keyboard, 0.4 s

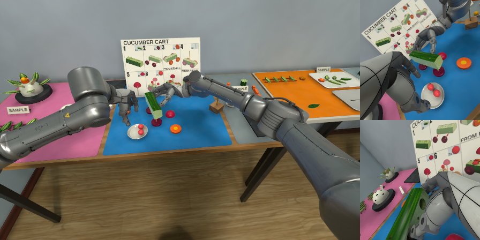R -121 475 612, -80 42 -42, -45 4 89, 89, tips 10 -1 134, 25 103 136, 7 104 135, -11 100 131. L -182 426 451, 7 100 0, -16 1 -99, 39, tips 12 -12 134, 16 -89 136, 7 -47 80, -11 -43 71. Base. Camera 556, 0 71 71, 100 0 0

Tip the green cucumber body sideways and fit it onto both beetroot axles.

R> f24 x15 L> x1
